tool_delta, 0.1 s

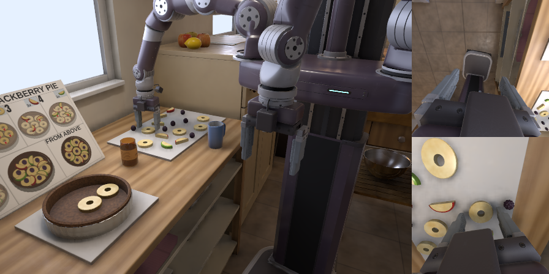R -237 464 1123, 0 100 0, -95 0 32, 72. L 131 289 522, 0 100 0, -81 0 59, 94. Base. Camera 502, 0 42 91, 100 0 0

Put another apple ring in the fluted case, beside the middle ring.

R500500509500500500500 L500500500 B500500500
